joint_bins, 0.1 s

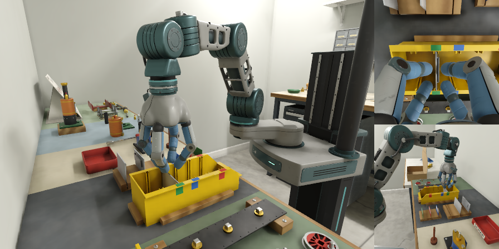R joints 13 -50 30 71 -3 80 -111, 572 237 969, -2 -1 -100, -88 48 2, 27, tips 0 -23 157, 23 0 157, 0 23 157, -23 0 157. Torso joints 530. Base. Camera 644 684 1188, -25 -93 -28, -97 26 -1

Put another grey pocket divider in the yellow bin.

130 133 131 123 128 130 121 42 128 128 128 128 128 128 128 128 128 128 128 128 128 128 128 128
